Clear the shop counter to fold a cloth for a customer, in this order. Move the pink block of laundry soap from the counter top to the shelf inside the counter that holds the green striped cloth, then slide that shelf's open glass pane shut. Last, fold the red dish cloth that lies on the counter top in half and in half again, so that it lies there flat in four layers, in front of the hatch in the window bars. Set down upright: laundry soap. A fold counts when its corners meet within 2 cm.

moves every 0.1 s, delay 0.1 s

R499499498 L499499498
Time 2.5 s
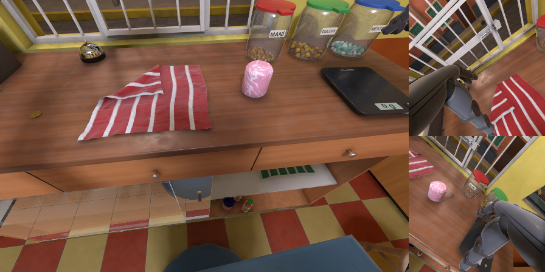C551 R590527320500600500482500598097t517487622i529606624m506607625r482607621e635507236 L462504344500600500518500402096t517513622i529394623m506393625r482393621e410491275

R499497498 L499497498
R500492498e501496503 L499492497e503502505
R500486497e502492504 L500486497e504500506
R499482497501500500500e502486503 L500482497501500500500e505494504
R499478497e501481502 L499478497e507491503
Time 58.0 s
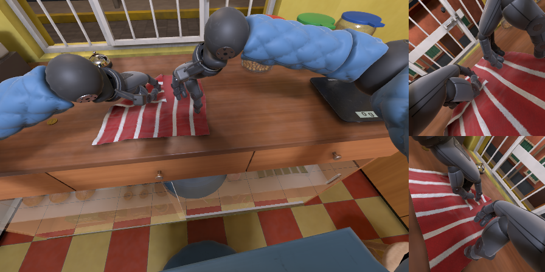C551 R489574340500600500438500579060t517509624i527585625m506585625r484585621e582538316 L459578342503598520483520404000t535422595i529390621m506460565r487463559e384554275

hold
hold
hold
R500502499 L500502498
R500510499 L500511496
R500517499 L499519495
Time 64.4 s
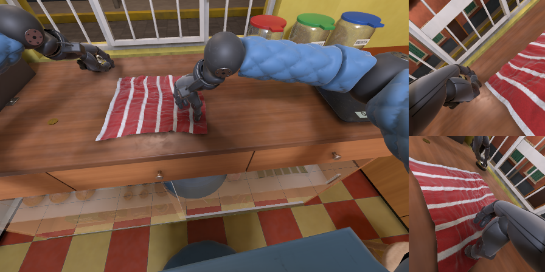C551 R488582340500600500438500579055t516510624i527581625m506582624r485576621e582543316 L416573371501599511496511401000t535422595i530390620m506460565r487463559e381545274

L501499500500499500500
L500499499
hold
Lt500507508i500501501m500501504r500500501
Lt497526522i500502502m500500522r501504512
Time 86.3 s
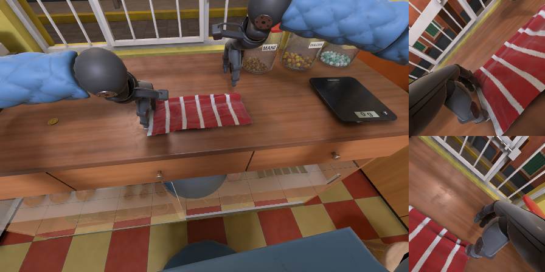C551 R520568363500600500489500599053t517513624i527581624m506581625r484581621e597528310 L459582336491600502503503400053t516489624i527420625m506419625r484418621e390531281

Lt501497500
Li500499500
hold
L499503498500500500500t501497500i500499500
hold
Lt501497500i500499500
L499503499498500500500
L499504500496500500500
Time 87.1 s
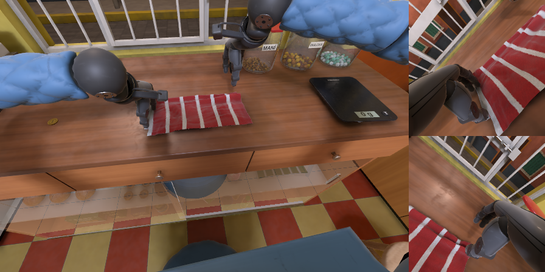C551 R520568363500600500489500599053t517513624i527581624m506581625r484581621e597528310 L459582336492600502503502400053t517488623i527419625m506419625r484418621e390531281

hold
Lt500501500
L499504498498500501500
Li500498501
hold
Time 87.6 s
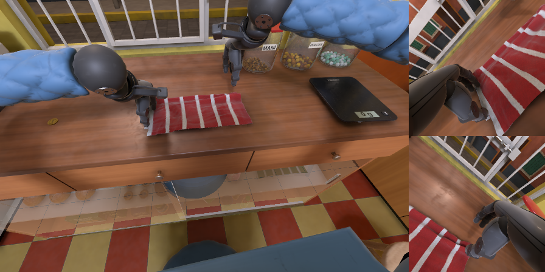C551 R520568363500600500489500599053t517513624i527581624m506581625r484581621e597528310 L459582336492600500503500400051t517486623i527420624m506419625r484418621e390531282

hold
L499505498499500500500
L499505498500500500500
L499506497500500501500
Li500497500
Lt500501500
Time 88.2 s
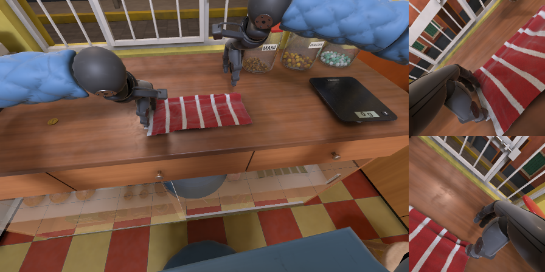C551 R520568363500600500489500599053t517513624i527581624m506581625r484581621e597528310 L459582336492600502502503400051t517486623i527420625m506419625r484418621e390531281

Li500497500
L499505498499500500500
hold
Lt499502501
L499505499t499507500i501493500m500496499r500497500
L499506500t499514500i501486500m500490500r499491500
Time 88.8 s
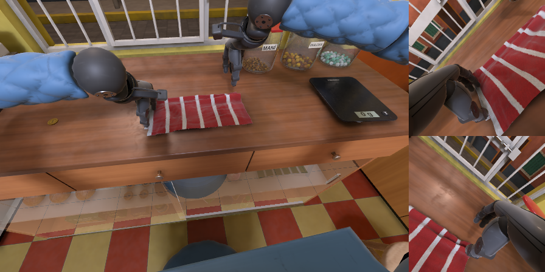C551 R520568363500600500489500599053t517513624i527581624m506581625r484581621e597528310 L459582336492600502503502400051t517486624i527419625m506419625r484418621e389531281

L499506500t500517500i501484500m500490500r499491500
L499506499t500517499i501487499
L499506499t500515498
Li501495499
L499505499t501495501i500504501m500502500r500503500
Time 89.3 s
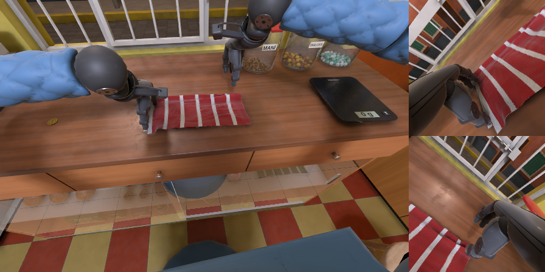C551 R520568363500600500489500599053t517513624i527581624m506581625r484581621e597528310 L459583337492600501503501400079t516501623i528402624m506409625r483409621e390531281

L499505499t501486502i499509502m500504500
L499506499t501479501i499513502m500506500
Lt502479500
L499507499t502484500r500501500
L499507499500500501500t502490500i500507500m500503500r500504500
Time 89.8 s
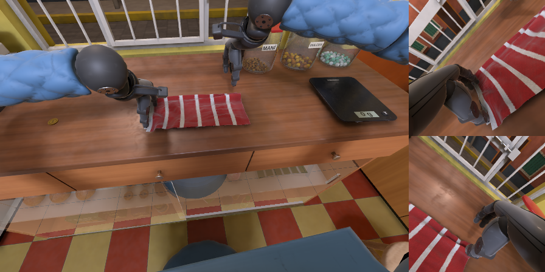C551 R520568364500600500489500599053t517513624i527581624m506581625r484581621e597528310 L459582338492600502502502400062t515490624i528409626m506414625r484412621e390531282

Lt502495500i500506500r500505500
Lt502496500i500504500
L499506498t501503500i500498500m500495500r500497500
L499505499t501511500i501493500m500488500r499489500
L499504499500500500500t501515500i501490500m500486500r499486500
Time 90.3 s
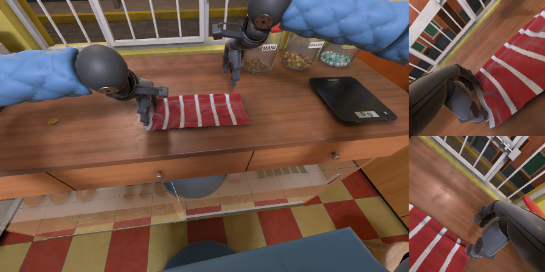C551 R520568364500600500489500599053t517513624i527581624m506581625r484581621e597528310 L459582338491600502502502400061t516490624i527411626m506414625r484414621e390531282

Lt501517499i501491499
L500504498t502514498i501494498
Lt502510498
L499505498
L499505498
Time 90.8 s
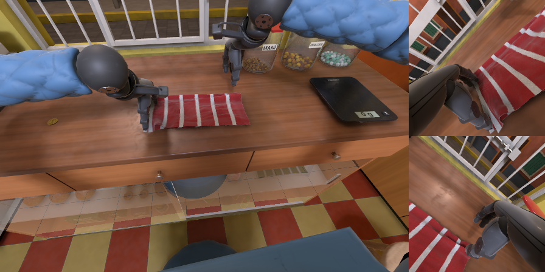C551 R520568363500600500489500599053t517513624i527581624m506581625r484581621e597528310 L459583339492600502502502400090t517508623i528400624m506402625r483402621e390532282

L499505497501500501500
Lt501501500i500500501
hold
Lt501500500i500501501
L500498499500500500500t501499500
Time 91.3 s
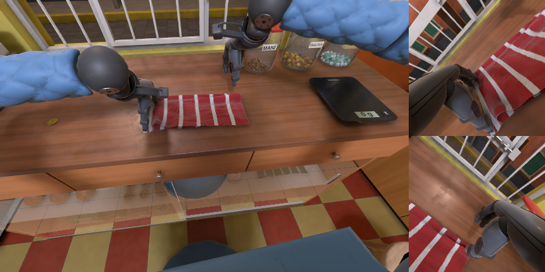C551 R520568363500600500489500599053t517513624i527581624m506581625r484581621e597528310 L459583339491600502502503400091t517509623i528400625m506402625r483402621e390532282

L500494499t500497501i500501500r500503500
L499489498t500492502i500504501m500502500r500505500
L497480497t500491502i500504501
L494474497t500492501m500502500
L493474498t500503499i500498499m500498500r500495500
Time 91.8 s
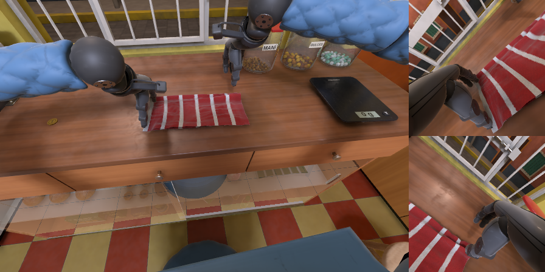C551 R520568363500600500489500599053t517513624i527581624m506581625r484581621e597528310 L458577338491600502502502400081t517501625i528404626m506403625r483406621e389528280

L494480498
L497489499
L499496499
hold
hold
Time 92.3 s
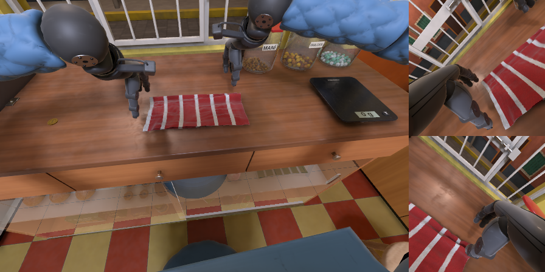C551 R520568363500600500489500599053t517513624i527581624m506581625r484581621e597528310 L456570338491600502502502400087t517504624i528401625m506401625r483401621e388526279

R503499497502495501500 L503499500500505500500t500497500i500505500m500504500r500503500
R507499495504491502500 L507499502500511500500t500491500i499510500m500510500r501509500
R511500494506488503500 L511500504500515499500t500489500i499512500m500512500r501511500e500502500
R511500493507486503500 L512500505499517499500t500490500i499512500m500512500r501511500
R512500492507485503500 L513500506499518499500t500491500i500505500m500505500r501509500
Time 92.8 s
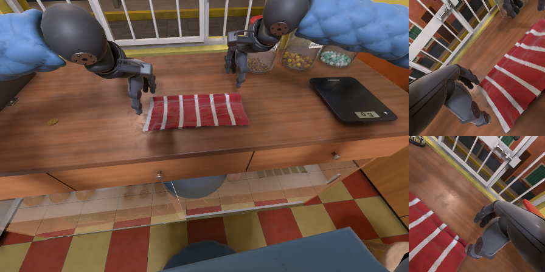C551 R524568362496600507472492596053t517513624i527581624m506581625r484581621e606531305 L460571340492600503482501402064t517494624i527414625m506414625r484413621e388527279

R512501493507485504500 L514500506499518499500t500497500i500505500m500505500r500504500
R513501493507485504500 L514500506499518499500t500498500r500503500
R513501492506484504500 L514500506499518499500t499502500i500501500m500501500
R513501492506484504500 L514500506499518499500t500495500i500503500m500501500
R513501492507484504500 L514500506500518499500t500500499i500501500
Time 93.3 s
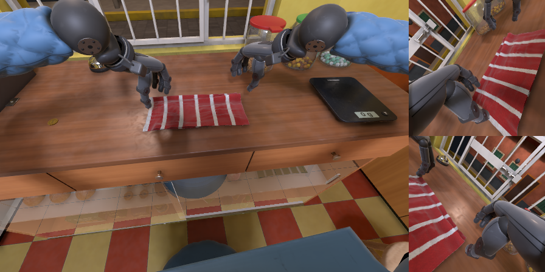C551 R530569358485597517447477582053t517513624i527581624m506581625r484581621e620536293 L468571344495600503450500414055t517490624i527419625m506418625r484418621e390530282

R513501492507484504500 L515500506500518499500t500498500i500502500m500502500
R513501493507484504500 L515500506499518499500i500499500m500501500
R513502493507483504500 L515500506499518499500t500499500e514504510
R513502493507483504500 L515501506499517499500
R513502493507484504500 L516501507499516499500
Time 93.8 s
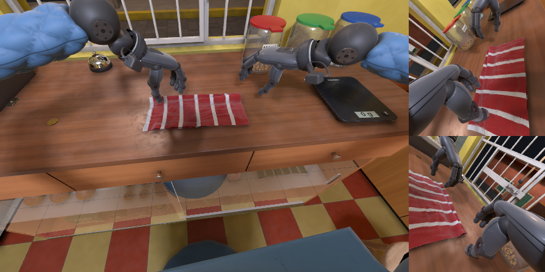C551 R537570355471593523427463558053t517513624i527581624m506581625r484581621e629539282 L476572348497600502424499435052t517488624i527419625m506419625r484418621e397532286

R513501493508484503500 L516501507499516499500
R513502493508484503500 L516501506500516499500
R513502493507483504500 L515501506500516499500
R513502493507483504500 L515501506499516500500
R512502493508483504500 L516501507499515500500
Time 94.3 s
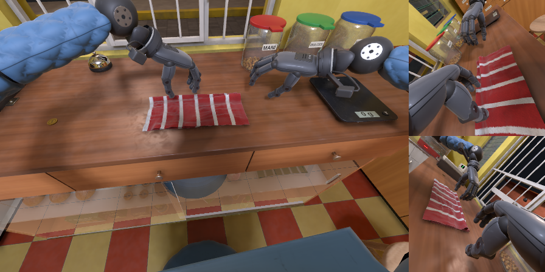C551 R544572352457587525417451528053t517513624i527581624m506581625r484581621e633542275 L485573352499600501408499461052t517488624i527419625m506419625r484418621e408536292

R512502493508483504500 L517501507500515499500
R512502493507484504500 L516502506500514499500
R509501494506486503500e498503503 L513501505500512500500
R507500495505489502500e497501505 L510500503500509500500
R503499496503494501500 L505499501
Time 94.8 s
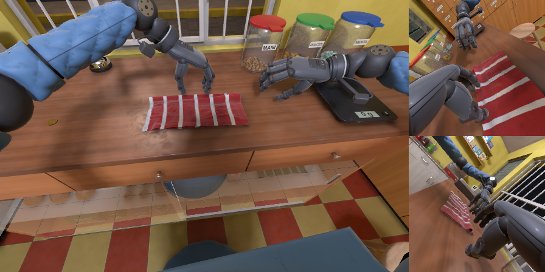C551 R550573349445581522417444499053t517513624i527581624m506581625r484581621e632545275 L493574356500600500401500484052t517488624i527419625m506419625r484418621e422538296

L501500499500501500500
hold
hold
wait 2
L498498498
hold
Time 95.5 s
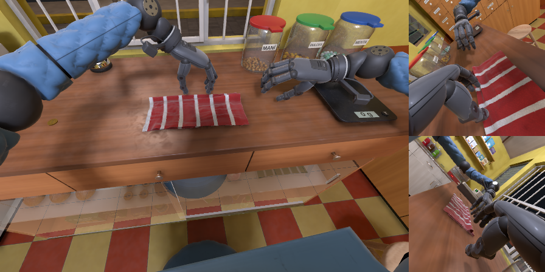C551 R550574349445580522417444497053t517513624i527581624m506581625r484581621e632545275 L494575356500600500401500485052t517488624i527419625m506419625r484418621e423538296

hold
L499498499
hold
hold
R496498496499504499500t500505500i499495500m500495500r500495500
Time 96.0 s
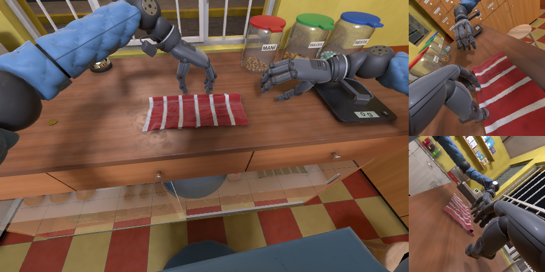C551 R550574349445581522417444497053t517513624i527581624m506581625r484581621e632545275 L494575356500600500401500485052t517488624i527419625m506419625r484418621e423538296

R493497494496509498500
R490497491494513496500i500495500m500495500r500495500
R489497490494516495500t500504500i500496500m500496500r500496500
R488496490494517496500t500506499i500497500m500498500
R487496490494517496500t500501500i500499500m500498500
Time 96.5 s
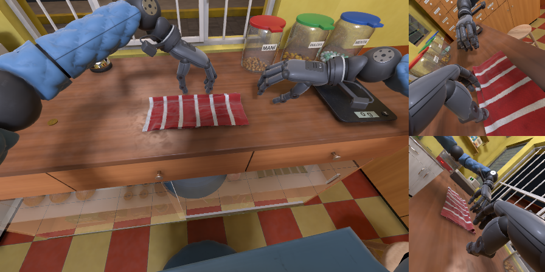C551 R546573345456586526416451523039t517519623i526574624m506575625r485575621e635541270 L494575356500600500401500485052t517488624i527419625m506419625r484418621e423538296

R488496490494516496500t500504500i500498500m500498500
R488496491494515497500t500498500i500500501m500499500
R488497491493514497500t500499500
R488497491493515496500t500499500
R488496491493516496500
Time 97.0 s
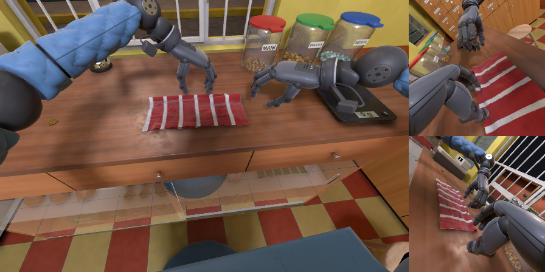C551 R540572341470592525424461552038t517520623i526574625m506573625r485574621e635539270 L494575356500600500401500485052t517488624i527419625m506419625r484418621e423538296

R487496491494517496500i500499499
R486498491494517496500
R484499491493517496500e485497527
R481504491493517497500
R476509491495515497500
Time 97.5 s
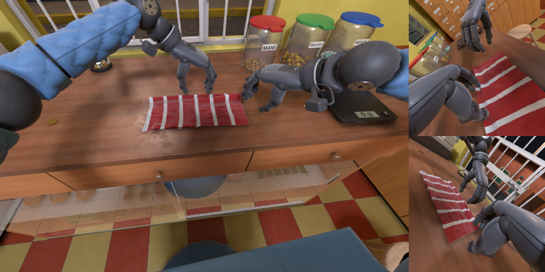C551 R532573336484597521442474577037t517520623i526573624m506573625r485574621e629538282 L494574356500600500401500485052t517488624i527419625m506419625r484418621e423538296

R478513492496511497500
R484513494497507498500
R492512496
R497511497500501500500
R498508496
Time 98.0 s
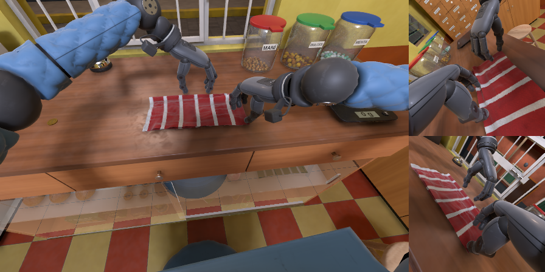C551 R526580334489598518451479584037t517520623i526573624m506573625r485574621e621541292 L494574356500600500401500485052t517488624i527419625m506419625r484418621e423538296

R496504494
R494501491
R493501489
R493501489t501498500
R493501489t501497501
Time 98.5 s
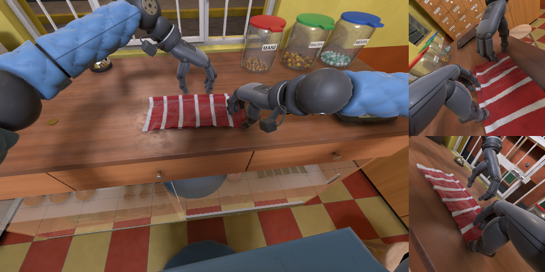C551 R523581330489598518451479584035t516522623i526573624m506573625r485574621e619542294 L494574356500600500401500485052t517488624i527419625m506419625r484418621e423538296

R493500489t501496501
R493497490499500500500
R496492493t501495501
R499485497
R502484503499504498500t500501500e495488505
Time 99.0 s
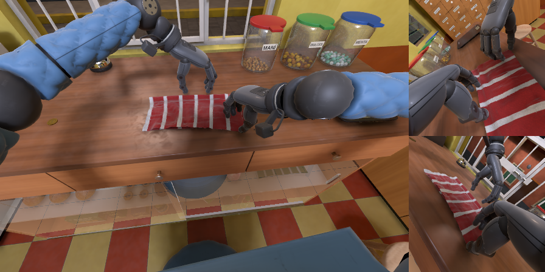C551 R521578327489598518451480585039t517518624i526573624m506573625r485574621e617541296 L494574356500600500401500485052t517488624i527419625m506419625r484418621e423538296

R505489510497509497500
R507495515495513495500
R509498517494515494500
R509499518495516494500
R510499518495516495500
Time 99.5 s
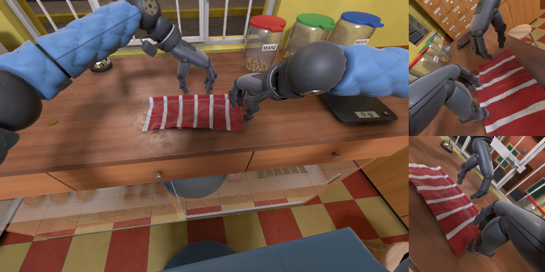C551 R526576335501600510471491595038t517520624i526573624m506573625r485574621e611537301 L494575356500600500401500485052t517488624i527419625m506419625r484418621e423538296

R509499515495515495500
R507498512496512495500
R504498507497508497500
hold
hold
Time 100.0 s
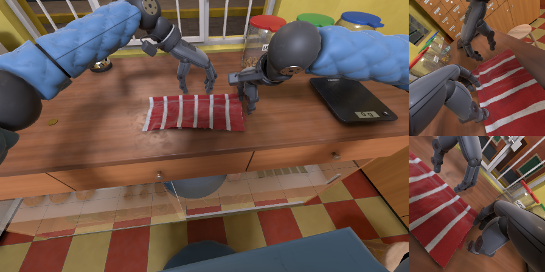C551 R530576340508600502490499599038t517520624i526573624m506573625r485574621e607536305 L494574356500600500401500485052t517488624i527419625m506419625r484418621e423538296

Rm500501500
R499504501t500495499i500505500m500505500r500505500
R499512503502500500500m500505500
R498516502t500496500
R497515500r500501500
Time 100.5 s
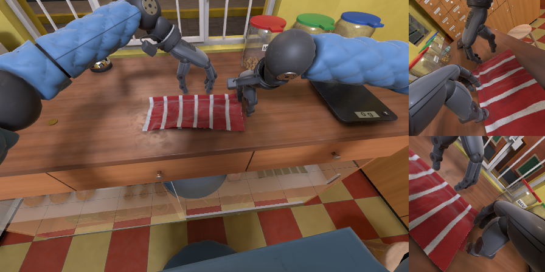C551 R530581342508600503489497599046t517515623i526578624m506578625r485579621e607538305 L494574356500600500401500485052t517488624i527419625m506419625r484418621e423538296

R497512499
R497511499
hold
R499509498i500501501
R499506498t504502500
